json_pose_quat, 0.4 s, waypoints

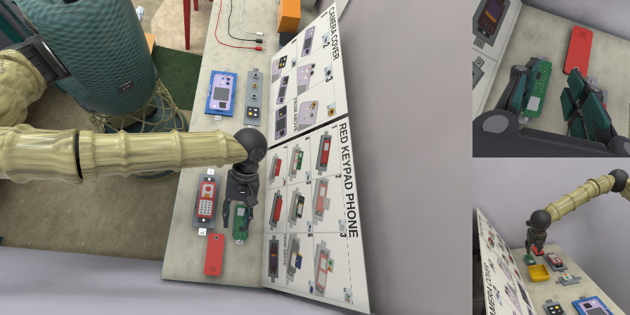R 834 18 72, 43 -42 -80, -70 -72 0, 42. Camera 864 -76 738, -24 29 -93, 62 78 8
{"arm": {"position": [0.834, 0.018, 0.072], "rotation": [0.121, 0.878, -0.356, 0.296], "gripper": 0.042}}

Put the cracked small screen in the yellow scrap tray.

{"arm": {"position": [0.728, 0.001, 0.074], "rotation": [0.122, 0.880, -0.355, 0.293]}}
